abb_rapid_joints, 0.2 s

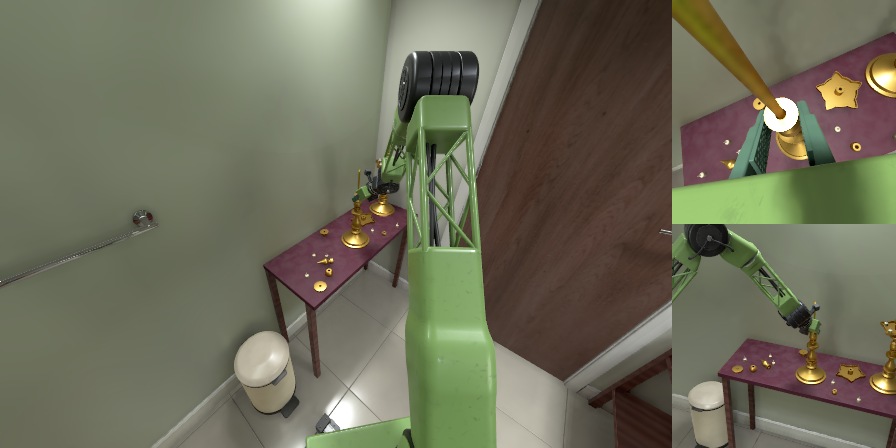R joints 11 39 103 95 28 -125, 991 -63 948, 64 35 -68, 48 -88 0, 33. Torso joints 566. Base. Head -9 35. Camera 27 182 1504, 81 -12 -58, -15 -99 0
MoveAbsJ [10.8,39.4,103.3,94.6,27.7,-124.6], vmax, fine, tool0;
g_MoveTo 33.1;
Set_torso [566.4];
Set_base [0.0,0.0,0.0];
Set_head [-8.6,35.5];

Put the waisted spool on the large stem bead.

MoveAbsJ [10.8,39.5,103.3,94.8,27.7,-124.7], vmax, fine, tool0;
g_MoveTo 63.2;
Set_base [-0.1,-0.1,0.0];
Set_head [-8.5,35.5];
